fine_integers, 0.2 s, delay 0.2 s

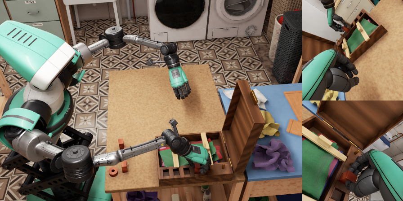R 721 -124 92, 1 -1 -100, 97 25 1, 17, tips 14 31 124, 21 63 125, 4 63 125, -13 57 122, -28 59 109. L 608 213 142, 25 2 -97, -29 96 -6, 4, tips 15 -38 125, 21 -56 125, 4 -56 125, -12 -57 121, -27 -59 109. Base. Camera 716 -871 1171, -16 70 -70, 98 18 -4
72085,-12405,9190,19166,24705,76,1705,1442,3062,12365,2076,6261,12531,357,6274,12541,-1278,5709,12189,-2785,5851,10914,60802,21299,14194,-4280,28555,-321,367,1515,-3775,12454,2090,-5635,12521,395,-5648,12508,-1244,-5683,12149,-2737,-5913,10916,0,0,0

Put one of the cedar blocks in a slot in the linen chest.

72092,-12468,8448,19164,24700,75,216,1524,4547,11892,2017,5351,12238,391,5686,12324,-1278,5679,12188,-2780,5926,10916,60800,21295,14193,-4280,28557,-321,389,1524,-3744,12463,2116,-5671,12503,396,-5665,12516,-1245,-5677,12151,-2731,-5955,10915,3,-9,2
